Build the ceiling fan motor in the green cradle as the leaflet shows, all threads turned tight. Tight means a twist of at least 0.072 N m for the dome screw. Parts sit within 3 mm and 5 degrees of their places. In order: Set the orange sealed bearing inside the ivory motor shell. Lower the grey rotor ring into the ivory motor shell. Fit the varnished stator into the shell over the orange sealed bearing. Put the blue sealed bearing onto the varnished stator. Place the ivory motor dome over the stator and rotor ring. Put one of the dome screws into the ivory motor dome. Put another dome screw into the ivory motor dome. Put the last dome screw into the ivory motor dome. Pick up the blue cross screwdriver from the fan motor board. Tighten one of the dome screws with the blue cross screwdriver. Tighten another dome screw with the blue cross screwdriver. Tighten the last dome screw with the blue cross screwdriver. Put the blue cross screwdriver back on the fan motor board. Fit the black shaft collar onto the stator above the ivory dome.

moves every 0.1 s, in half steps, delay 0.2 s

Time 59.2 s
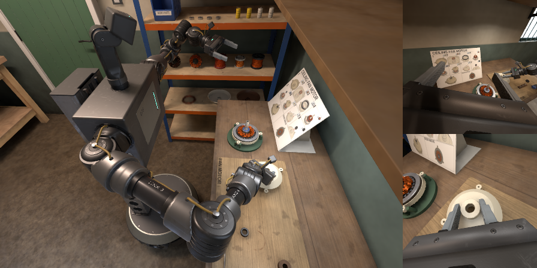C546 R571685377558564550565500424043e503613291 L536605493585522452449513415110e447628563

R484420578500516500500
R483428584500518500500
R481432588501520498500
R479438593501520498500
R478446595500520500500e520440631
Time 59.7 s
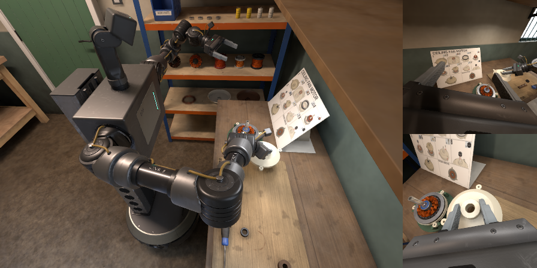C546 R567665395564564542554500416043e511597311 L536605493585522452449513415110e447628563

R478452600500520500500e511442640
R478462602498518499500e501456642
R478474602500518500500e492472643
R477488597500516500500
R478504591501512498500
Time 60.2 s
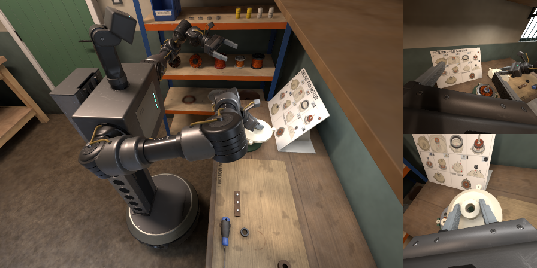C546 R561653420571564530539500408043e513585345 L536605493585522452449513415110e447628563

R483520569501508498500
R488530543500506500500
R494524519
R498516506
hold
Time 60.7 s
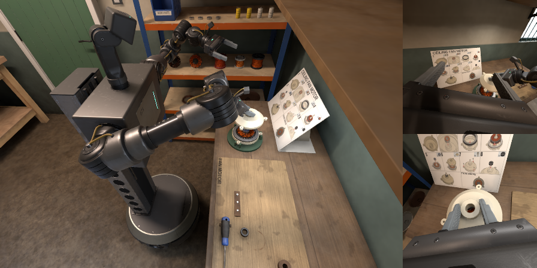C546 R557657438573564523530500405043e510588366 L536605493585522452449513415110e447628563

hold
R498498499
R498498499501500498500
hold
hold
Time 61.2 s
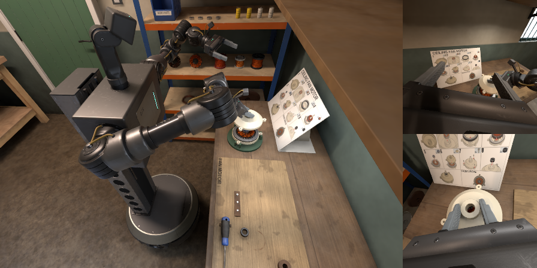C546 R557659439573564523530500405043e510589366 L536605493585522452449513415110e447628563

R500506500
R500518500
R498528499
R498536499
R498546499
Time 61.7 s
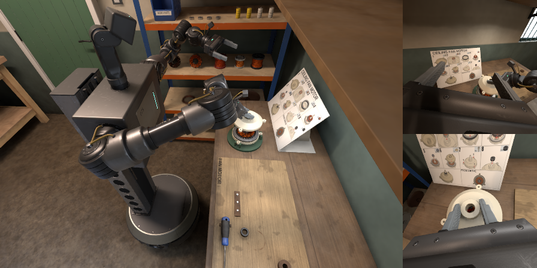C546 R557662439574564523530500405043e511592367 L536605493585522452449513415110e447628563

R500552500
R499554497
R498552499
R499542497
R498526499
